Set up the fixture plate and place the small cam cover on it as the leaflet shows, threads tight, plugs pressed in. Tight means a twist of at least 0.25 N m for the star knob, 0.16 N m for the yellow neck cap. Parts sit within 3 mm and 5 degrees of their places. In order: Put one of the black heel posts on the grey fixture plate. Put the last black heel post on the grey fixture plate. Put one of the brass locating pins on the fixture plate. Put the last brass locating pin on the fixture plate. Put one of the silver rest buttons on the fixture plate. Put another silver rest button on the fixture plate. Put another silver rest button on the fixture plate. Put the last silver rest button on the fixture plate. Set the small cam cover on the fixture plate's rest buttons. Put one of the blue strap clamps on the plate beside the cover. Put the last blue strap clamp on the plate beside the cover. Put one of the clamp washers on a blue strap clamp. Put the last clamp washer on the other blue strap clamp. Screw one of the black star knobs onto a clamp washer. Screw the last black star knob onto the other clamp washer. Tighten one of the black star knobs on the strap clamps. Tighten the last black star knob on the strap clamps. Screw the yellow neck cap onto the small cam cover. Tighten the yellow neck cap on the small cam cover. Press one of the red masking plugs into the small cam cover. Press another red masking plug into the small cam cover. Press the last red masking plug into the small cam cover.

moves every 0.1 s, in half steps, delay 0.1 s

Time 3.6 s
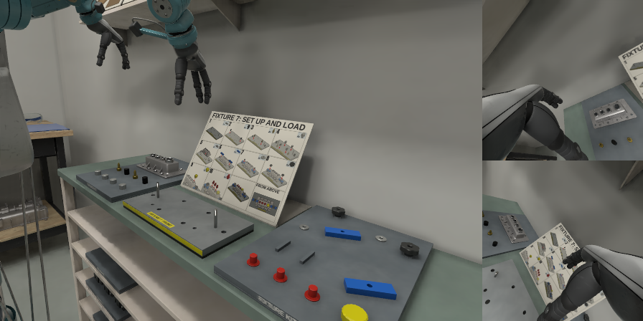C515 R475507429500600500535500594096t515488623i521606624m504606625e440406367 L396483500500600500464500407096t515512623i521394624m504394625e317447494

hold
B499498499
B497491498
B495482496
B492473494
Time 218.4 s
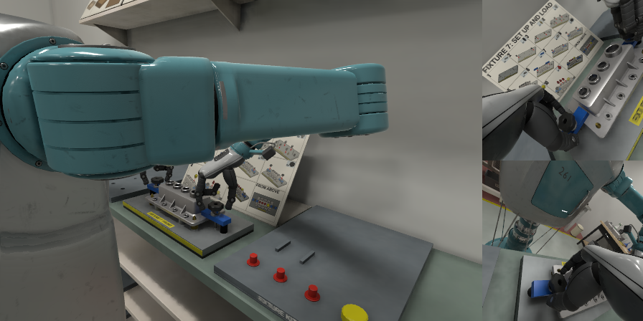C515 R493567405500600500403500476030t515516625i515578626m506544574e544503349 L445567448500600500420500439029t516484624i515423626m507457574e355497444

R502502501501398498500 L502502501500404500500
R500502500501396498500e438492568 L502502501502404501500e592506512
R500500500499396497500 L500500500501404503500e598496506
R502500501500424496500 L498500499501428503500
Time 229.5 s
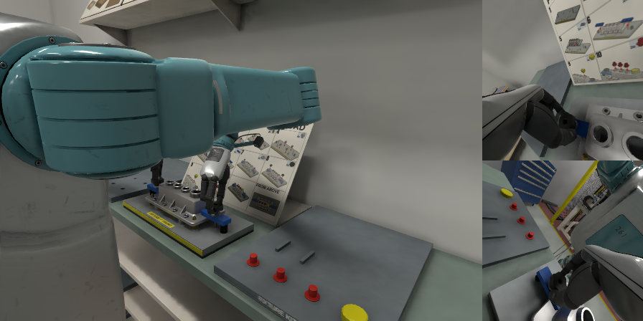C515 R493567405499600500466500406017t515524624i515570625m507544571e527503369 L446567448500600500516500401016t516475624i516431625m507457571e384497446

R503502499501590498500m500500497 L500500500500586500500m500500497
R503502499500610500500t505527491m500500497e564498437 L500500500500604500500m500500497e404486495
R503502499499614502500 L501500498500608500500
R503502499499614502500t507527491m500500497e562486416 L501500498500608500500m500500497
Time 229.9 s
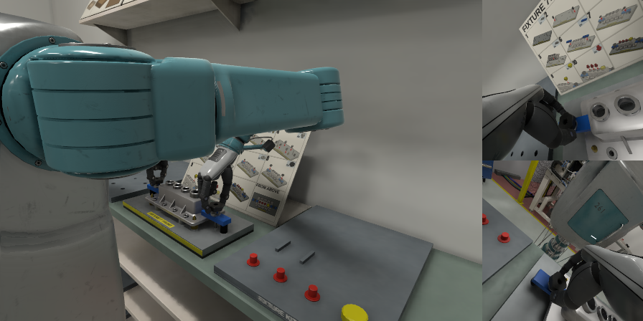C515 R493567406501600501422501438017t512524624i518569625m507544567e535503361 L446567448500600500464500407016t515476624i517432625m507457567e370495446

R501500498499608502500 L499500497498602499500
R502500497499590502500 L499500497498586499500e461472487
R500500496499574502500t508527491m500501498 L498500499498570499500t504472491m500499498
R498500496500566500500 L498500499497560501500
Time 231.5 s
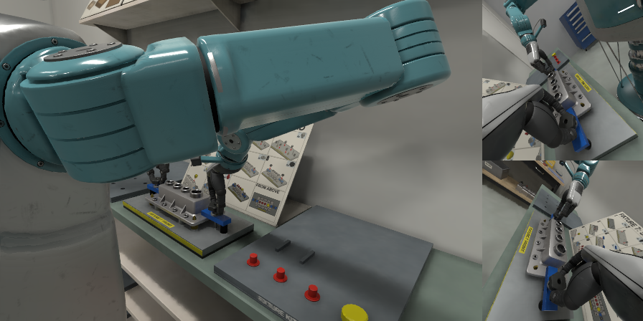C515 R494567406501600499472501596018t513524624i516568625m507545563e549491335 L446567448501600499422501563017t517475624i517431625m507455563e362507446

R494502499502612501500 L497502498502606501500
R493502500502612501500e452520595 L497502498501608503500
R492502502500614500500e436510604 L496502500501608503500e604492491
R492502502500614500500e431512596 L497502501501608503500
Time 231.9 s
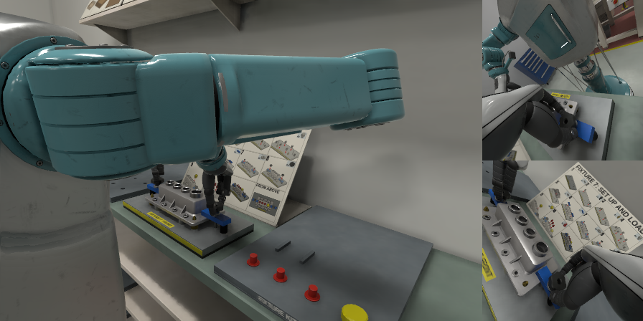C515 R494567405500600500548501588018t513524624i517568625m507545563e544499349 L446567448501600500486500599017t519476624i516432625m507455563e382509446

R494502503501614498500t513528491e425498586 L495502501502608501500
R494502503499614497500e422468575 L495502501502608501500t496472490
R495502504499614497500t517528491e428472560 L495502504503610502500e555470481
R497502501498598499500e448486539 L494502506503594502500t492472491i504527490
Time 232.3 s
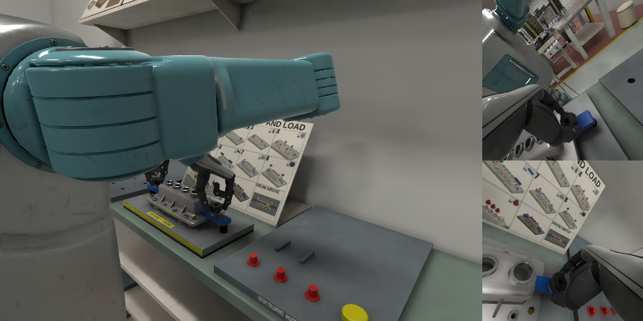C515 R493567405500600500599500514016t511525624i518568625m507545563e526496369 L446567447501600498568501573017t526475624i515432625m507455563e402505442

R498500499500556500500 L494500506503552502500t490473491
Rt516528490 L495500509503518502500t487473491
R497502501
Rt517528490i500474490 Lt485473491
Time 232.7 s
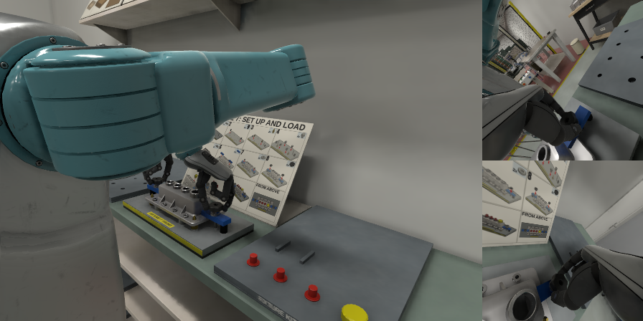C515 R493567405500600500598500481016t511525624i519568625m507545563e523495371 L446567447500600498588501548016t528474624i514432625m507455563e405504441

hold
Lt484473491i505528489
Rt518528490i504476492
Lt483473491i505529489
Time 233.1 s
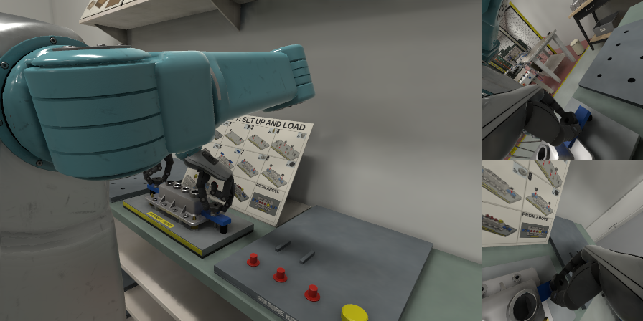C515 R493567406500600500598500481017t511525624i515568625m507545563e523495371 L446567447500600498587501549016t527474624i514432625m507455563e405504441

R499500502500500500500 L500500500500500500500
Lt482473490
Ri502475491
hold
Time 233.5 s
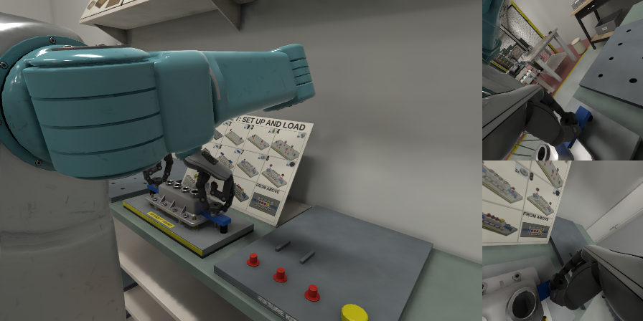C515 R493567405500600500598500483017t513525624i516568625m507545563e523495371 L446567447500600497586502550017t526475624i514432625m507455563e405504441

Rt511520494i501481494 L499500502t490479494i504521493
R499500502t504506499i501495499 L498502503503504499500t495494499i501506499
R497500501t500499500i501501500 L496502507504504500500t500501500i500499500
Rt501499500i501501500 L496502507504504500500t499502500i500499500
Rt501498500i500501500 Lt499502500i500499500
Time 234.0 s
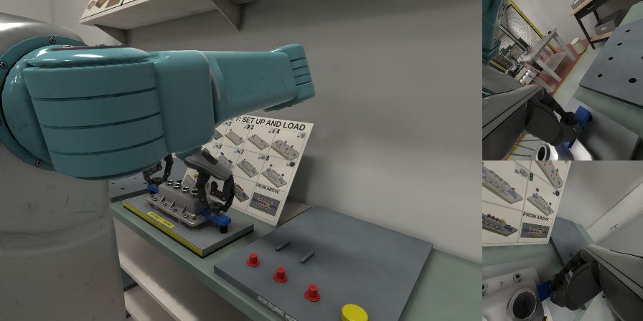C515 R493567405500600500598500482019t512524624i516570625m507545563e523495371 L446567447500600498587501550018t527476624i514430626m507455563e404504441

Rt501498500i500501500 L499500502t500502500i500499500
R501498498t501494500i500505500m500499502 L500496500t498506500i500495500m500501502
R500488500t501492500i499509500m500499506e498486499 L499486502t494507500i501493499m500502506
R505476503500498500500i499507500m500498507e498468496 L499478502500496500500t492505500i501495500m500502507e498476499
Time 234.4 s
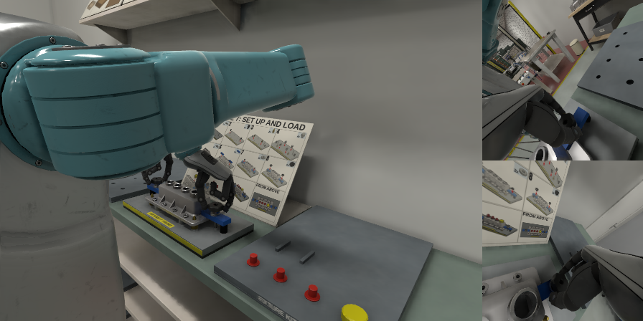C515 R493567405500600500598500481023t513521624i516573626m507544563e523495371 L446567448500600500587500548023t525479624i514427626m507455563e404503441

R523464513498484499500t501497501i499502500m500500506e506454485 L500474500500480500500t493502500i501498500m500501507e498472499
R545456519500470500500m500500505e526454467 L500472500500462500500m500500505e494482503
R569454508500460500500t501500500e552458442 L495470504500448500500t497500500m500499504e479492509
R587460490500454500500m500500503e572464419 L493468505500440500500e468490512
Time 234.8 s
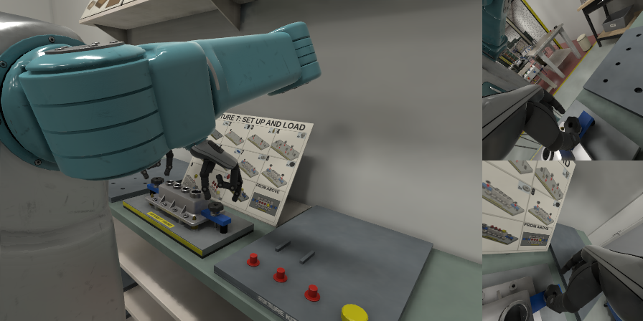C515 R500559408500600500600500496031t514515625i515579626m507543572e528484364 L445561448500600500576500564029t517484624i515422625m507457573e401499442

R590470471500452500500e580474396 L491466508500438500500e463488511
R589482454500452500500e585498380 L488468509500438500500e458488513
R586492443500450500500e581512364 L484470512500440500500e449488512
R584500435500450500500e568520350 L481472512500440500500e445486512
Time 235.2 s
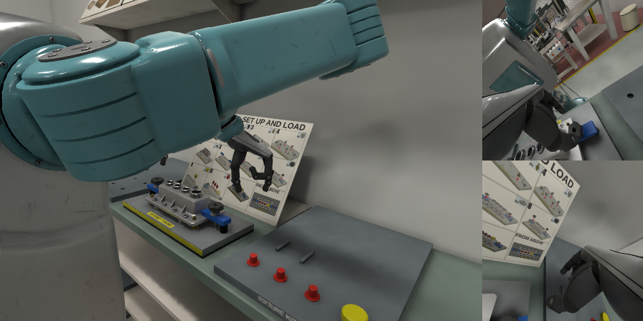C515 R517553402500600500596500527031t515515624i515579626m507543574e541482347 L444554450500600500545500590029t515484624i515422625m507456574e395496444

R578504429500452500500e552530338 L480474514498438499500e438494511
R572510426500452500500e534542328 L477476517498438499500
R567514423500452500500e514564323 L476478518500438500500
R564518421500450500500e491586324 L476480518500438500500
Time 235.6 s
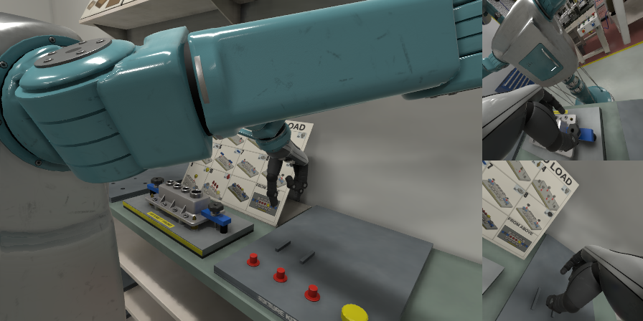C515 R534554387500600500580500560031t515515624i515579626m507543574e553488312 L439549453500600500500500600029t515484624i515422625m507456574e382494446

R561522418500450500500 L474482517498440499500
R559524414500452500500 L473484519498440499500
R551528412498452499500 L472486521500438500500
R545534410498450499500 L472488521500438500500
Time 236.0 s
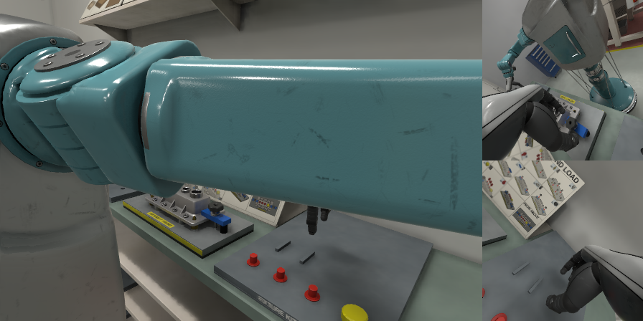C515 R547559370499600500553500585031t515515624i515579626m507543574e546507276 L434545457500600500455500590029t515484624i515422625m507456574e366493445

R534538409500450500500 L472490521500440500500e432490482
R524542410501452498500 L471494522500440500500
R508544417499454497500e446524450 L471494522500438500500
R494544430498460499500 L472500521500440500500
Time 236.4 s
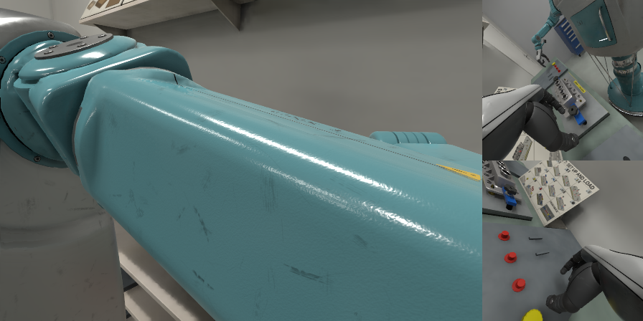C515 R554568348500600501515499599031t515515624i515579626m507543574e528517255 L427542462500600500417500555029t515484624i515422625m507456574e347492441

R489532452498470499500 L475502520500444500500
R489520471498480499500 L477504517500450500500e457496475
R492510486 L485508510498464499500e472496484
L494508506500478500500e483500490
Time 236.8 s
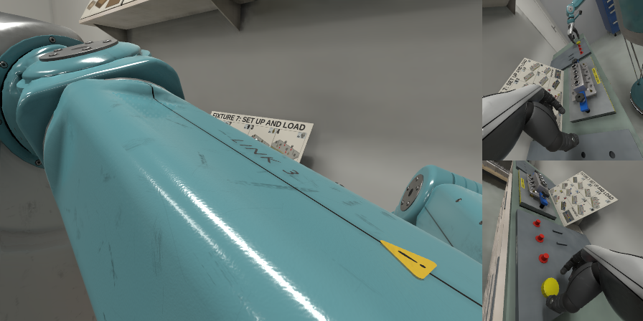C515 R552574339500600500496500600031t515515624i515579626m507543574e524519252 L422543466500600500402500522029t515484624i515422625m507456574e339492437

L498506503500490500500e491502495
Le498500499
hold
hold
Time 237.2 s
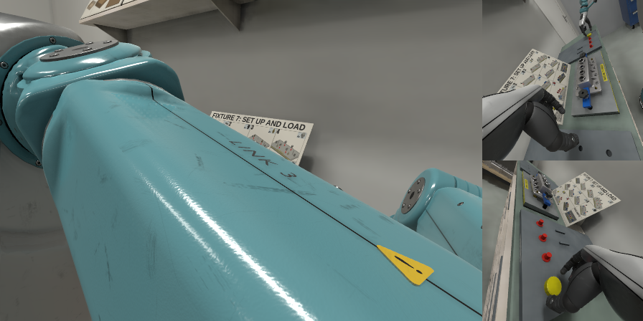C515 R552574339500600500495500600031t515515624i515579626m507543574e524519251 L421544466500600500401500512029t515484624i515422625m507456574e337492436

hold
R502510501
R502520504
R502522504
R502520501
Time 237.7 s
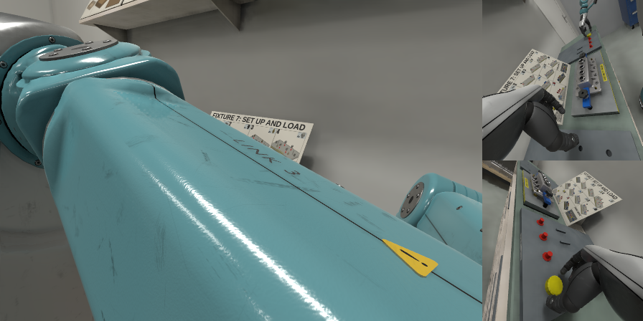C515 R552576339500600500495500600031t515515624i515579626m507543574e525519252 L421544466500600500401500512029t515484624i515422625m507456574e337492436

R500512500
R500504500
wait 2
Rt500505500i500494500
hold
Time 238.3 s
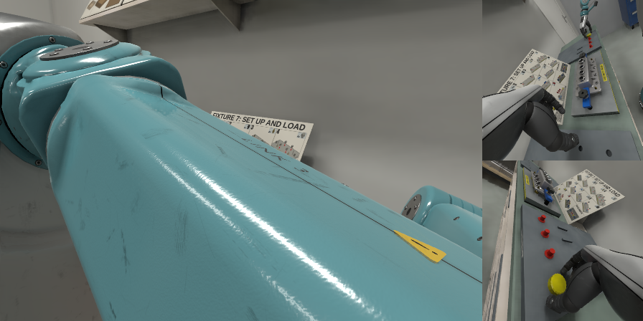C515 R552579339500600500495500600031t515515624i515579626m507543574e525519252 L421544466500600500401500512029t515484624i515422625m507456574e337492436

Rt500505500i500494500
Rt500504500i500494500
Rt500503500i500494500
Rt500499500i500498500
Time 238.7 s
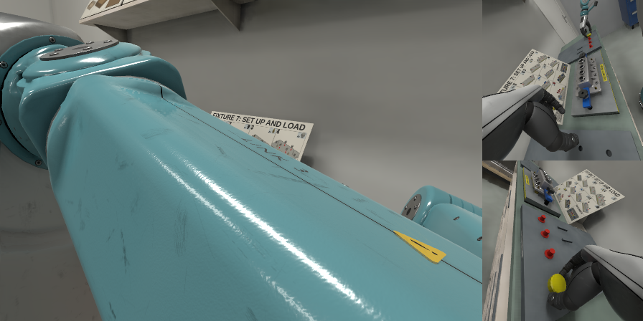C515 R552579339500600500495500600022t515520624i515571626m507543574e525519252 L421544466500600500401500512029t515484624i515422625m507456574e337492436

Rt501504499i501494498m500500499
Rt501510498i502490497m500500497
Rt501513498i502487497
Rm500500497
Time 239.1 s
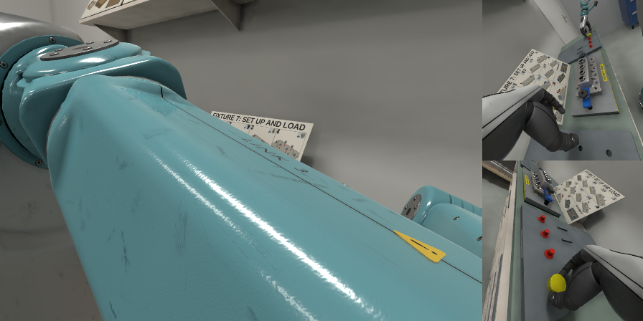C515 R552579339500600500495500600020t515521624i516569625m507543572e525519252 L421544466500600500401500512029t515484624i515422625m507456574e337492436

Rm500500497
Ri501487497m500500497
Rm500500497
hold
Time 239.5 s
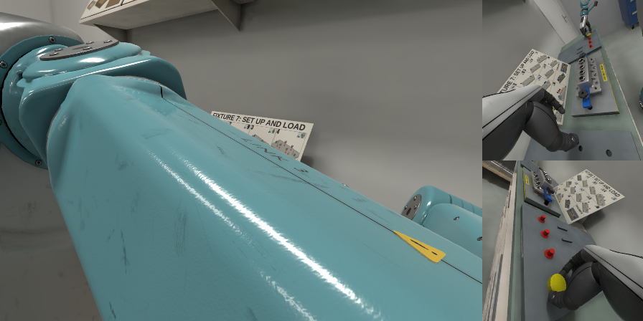C515 R552579339500600500495500600020t515521624i515569625m507543569e525519252 L421544466500600500401500512029t515484624i515422625m507456574e337492436

Rm500500497
R500494500
R500480500m500500497
R494464506500488500500
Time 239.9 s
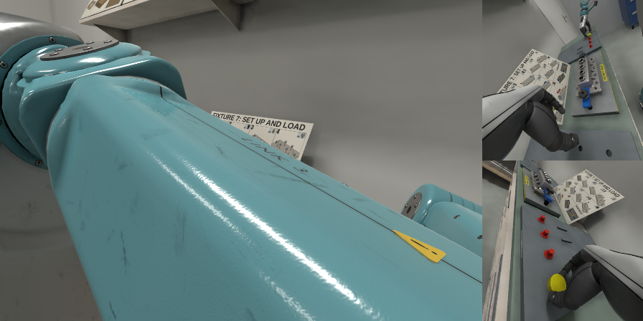C515 R552578339500600500495500600020t515521624i515569625m507543566e525519252 L421544466500600500401500512029t515484624i515422625m507456574e337492436

R484448516500470500500e517500514
R467442534500454500500m500501499 L500500500
R450446554500444500500
R439456566500438500500
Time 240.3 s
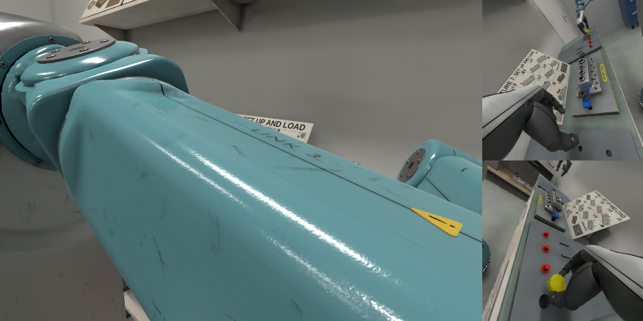C515 R547567344501600500471500596020t515521624i515569625m507544564e529518255 L421544466500600500401500512029t515484624i515422625m507456574e337492436

R433464572499438502500
R430470573499438502500
R429476575501436503500
R429480575502436501500
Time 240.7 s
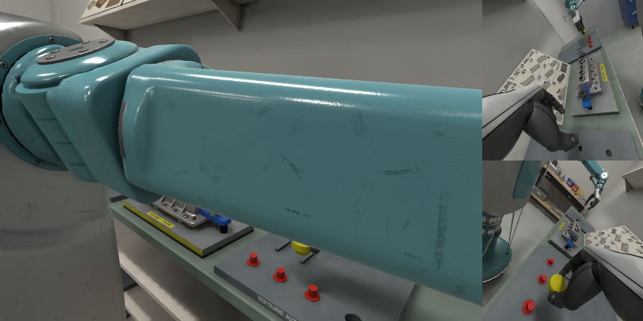C515 R531559362500600500426500567020t515521624i515569625m507544563e547505278 L421544466500600500401500512029t515484624i515422625m507456574e337492436

R429482575502438501500
R428484576500438500500e529446639
R428486576500438500500e514452649
R428488576500438500500e496462648
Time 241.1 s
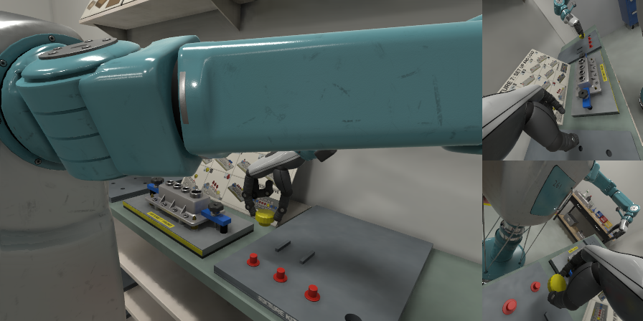C515 R516555379501600500403501526020t515521624i515569625m507544563e554494308 L421544466500600500401500512029t515484624i515422625m507456574e337492436

R428490576502438501500e481478649
R428490576502436501500e466486647
R427492575500436500500e451494645
R426494577500438500500e436500639
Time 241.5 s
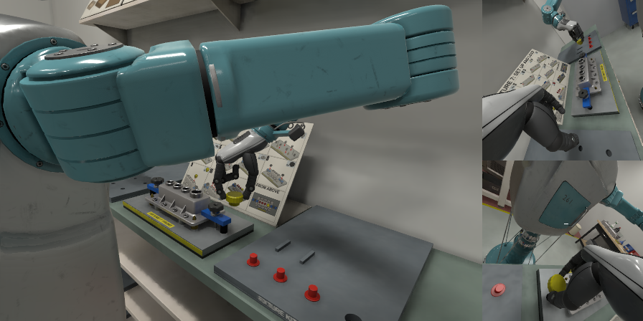C515 R502553393500600500401500485020t515521624i515569625m507544563e550491332 L421544466500600500401500512029t515484624i515422625m507456574e337492436

R427498575500438500500e422506631
R429500575502440501500e412514620
R434504570502444501500e405518605
R446506554500454500500e413516579
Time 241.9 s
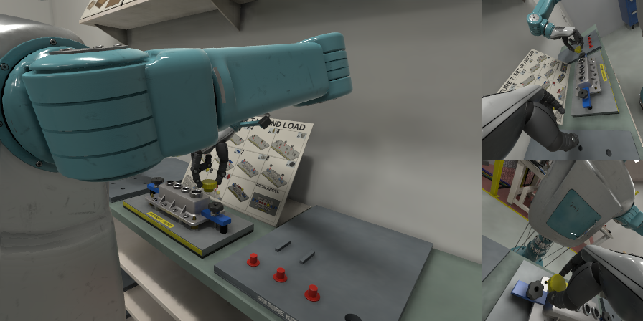C515 R487553410499600500418499442020t515521624i515569625m507544563e534492361 L421544466500600500401500512029t515484624i515422625m507456574e337492436

R463508536501468498500
R482510520503482499500
Rt500511498i501490498m500501499
Rt500506499i501494499
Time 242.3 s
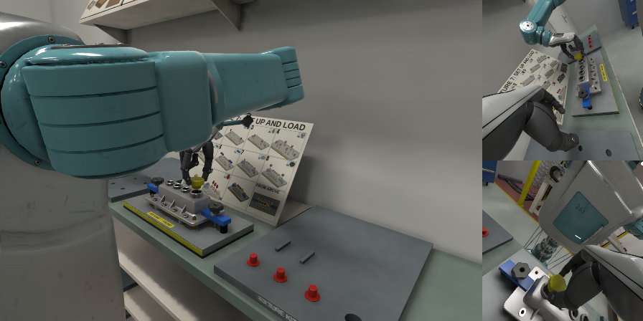C515 R480555417499600500432499426020t515521624i515569625m507544563e519495374 L421544466500600500401500512029t515484624i515422625m507456574e337492436

Rt500505499i500495499m500500501
Ri501495499
hold
Rm500500501
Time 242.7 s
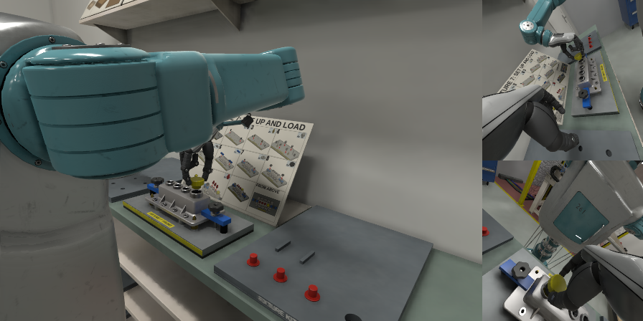C515 R480555417499600500432500426021t515521624i515570625m507545564e520495374 L421544466500600500401500512029t515484624i515422625m507456574e337492436

hold
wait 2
R499502502
R499506502
R499510502
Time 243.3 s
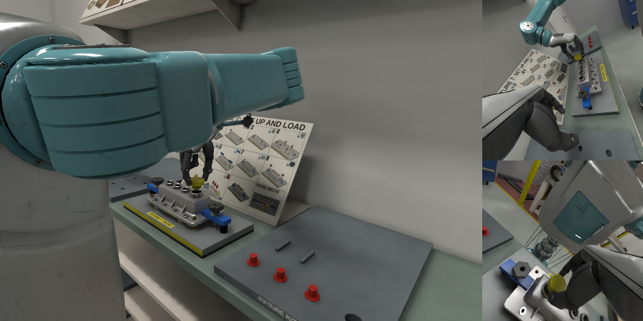C515 R480555417499600500432500427021t515521624i515570625m507545564e519495374 L421544466500600500401500512029t515484624i515422625m507456574e337492436

R499512502
R500512500
R500510500
R500508500
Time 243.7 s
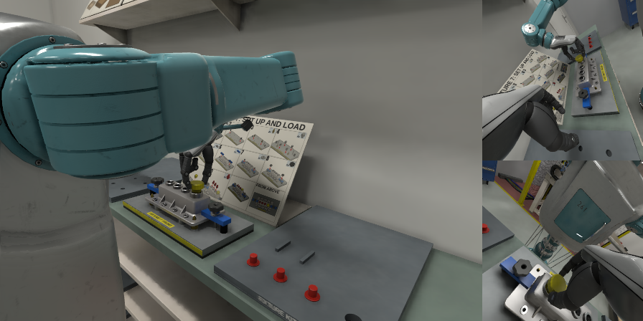C515 R480557417500600500432500427021t515521624i515570625m507545564e519497374 L421544466500600500401500512029t515484624i515422625m507456574e337492436

R500506500
hold
hold
hold
Re502512501
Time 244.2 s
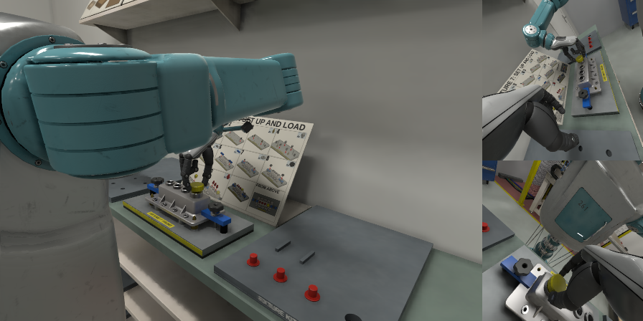C515 R480558417500600500432500427021t515521624i515570625m507545564e519498374 L421544466500600500401500512029t515484624i515422625m507456574e337492436

Re507534500
R500500500e507542500
Re504542500
Rt501506499i500494499e500540500
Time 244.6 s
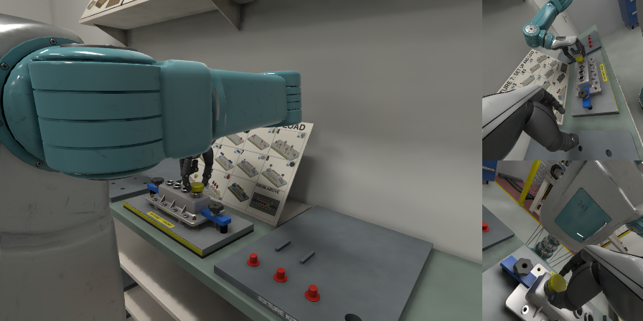C515 R480558417499600500432500427021t515521624i515570625m507545564e521505374 L421544466500600500401500512029t515484624i515422625m507456574e337492436

R500500500500522500500e516534488
R497502501500564500500
R496502502500594500500
R496502502500604500500t502507499i501493499
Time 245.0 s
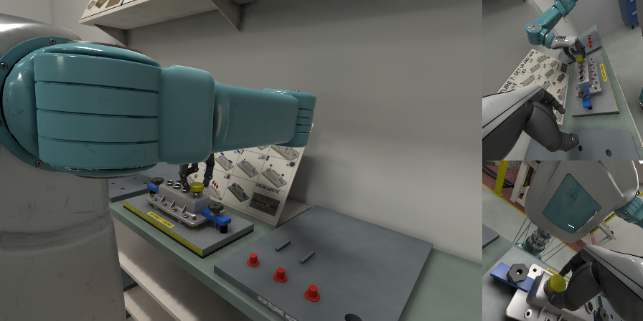C515 R479558417500600500413500451021t515521624i515569625m507545564e525510370 L421544466500600500401500512029t515484624i515422625m507456574e337492436

R498502503500606500500t502508499i501492499m500500499e568494431
R498502503499606502500t501510498i501491498
R498502503501602503500t501512498i501490498
R498502503501594503500t501513497i501489497m500500499 L500500500
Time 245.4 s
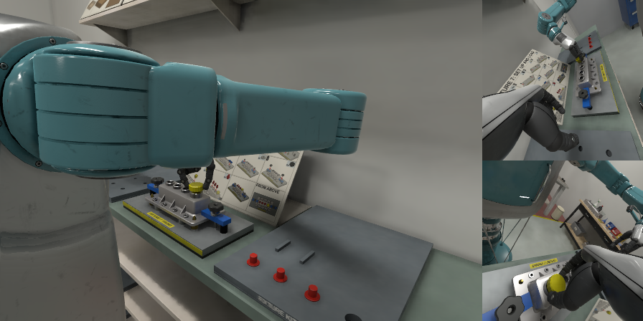C515 R479559418501600500404501526021t516520624i516568625m507545564e539509356 L421544466500600500401500512029t515484624i515422625m507456574e337492436

R498500503501588503500t501514497
R498502503499586502500e511482481
R498502503499582502500t501513498i501491498e505518491
R500502504500586500500e498538503
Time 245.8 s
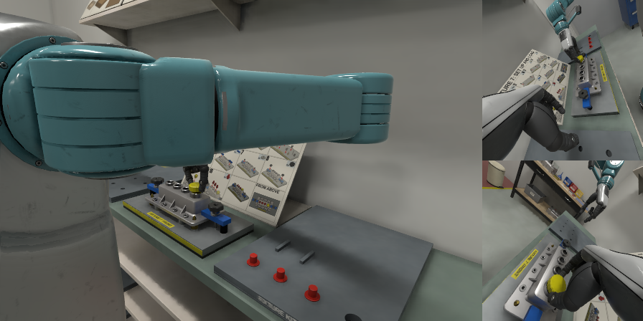C515 R479559418501600500445501584021t514520624i515567625m507545563e545506348 L421544466500600500401500512029t515484624i515422625m507456574e337492436

R501502505500594500500
R501502505500602500500t503514498
R501502505500606500500
R502502504500606500500e447498569
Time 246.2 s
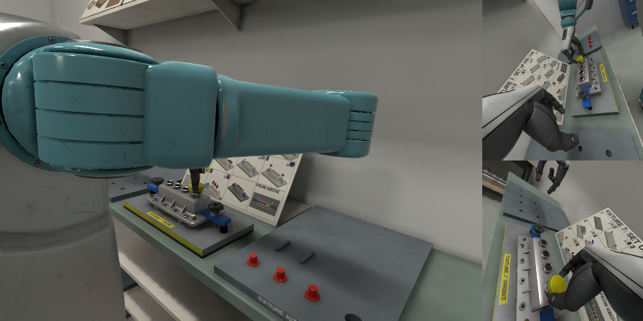C515 R480559418500600499505501600021t514520624i515567625m507545563e542510352 L421544466500600500401500512029t515484624i515422625m507456574e337492436

R504502505501606498500
R502502504499608497500e427474575
R503502502499608497500t505515497e423442569
R504502500498606496500e419428560
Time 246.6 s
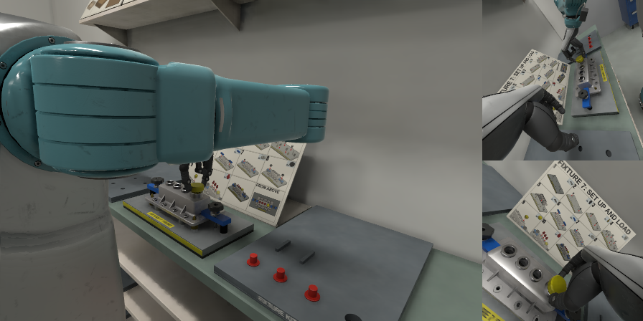C515 R480559418499600500580501560021t512520624i515567625m507545563e526504370 L421544466500600500401500512029t515484624i515422625m507456574e337492436

R504502500498608496500e416426549
R504502500498608499500e417436540
R504500500498608499500e435474529
R503500499498588499500t506514498e463520520
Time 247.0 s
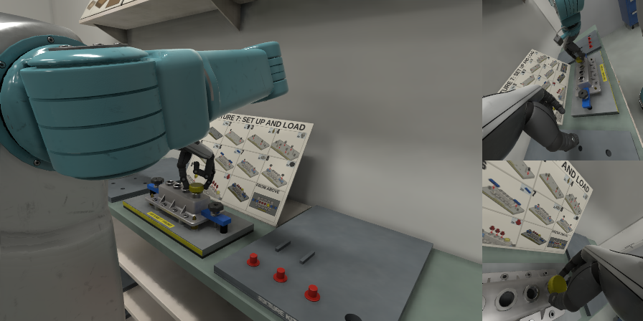C515 R481559418499600501600501496021t513520624i515567625m507545563e513493377 L421544466500600500401500512029t515484624i515422625m507456574e337492436

R503502499498546499500
R503500502498514499500
hold
Rt506515497
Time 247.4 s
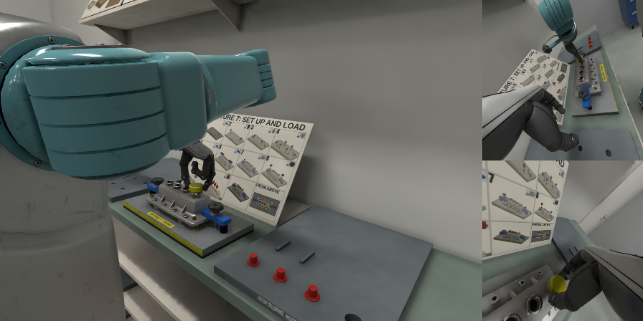C515 R481559417500600501594501467021t513520624i515568625m507545563e508496380 L421544466500600500401500512029t515484624i515422625m507456574e337492436

R502500501500500500500
hold
hold
hold
R503500502498504499500t504509499i501494499
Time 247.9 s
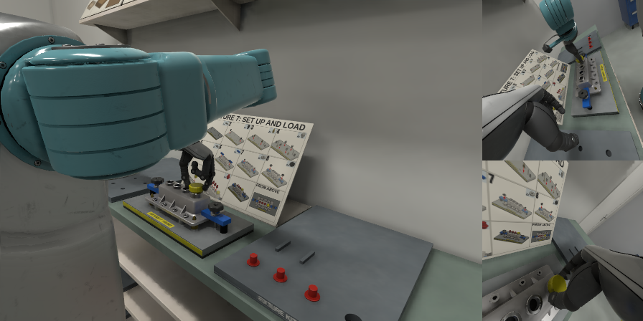C515 R481559417499600501594501467021t514521624i515568625m507545563e509496379 L421544466500600500401500512029t515484624i515422625m507456574e337492436

R503502502497506498500t501502500i500498500
Rt500499500i500501500
Rt500499500i500502500
Rt500499500i500502500
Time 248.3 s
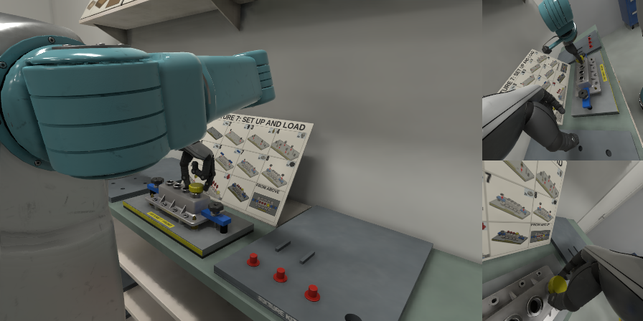C515 R481559418500600501594500465023t514518624i515569625m507545563e508496380 L421544466500600500401500512029t515484624i515422625m507456574e337492436

R500500500499494502500t501498500i500503500
R500500500499456502500t501495500i500508500m500499503e511478493
R500498500500418500500t501495500m500499506
R499498497500400500500t501498500m500500506e541462473
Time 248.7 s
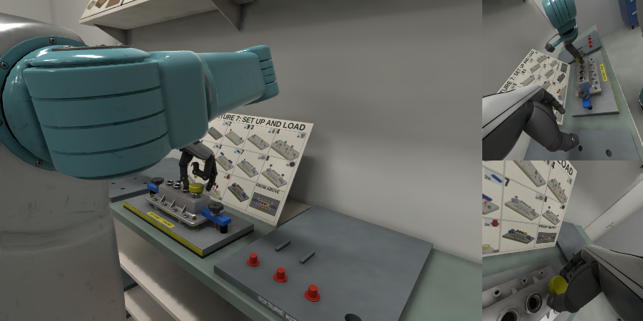C515 R481559418500600500600500495031t514514624i515576625m507544566e511492378 L421544466500600500401500512029t515484624i515422625m507456574e337492436

R498500499500396500500t501501500m499500506
R498500499500394500500m499500505
R498500499500394500500m500500504e567478448
R498500499500396500500t500501500
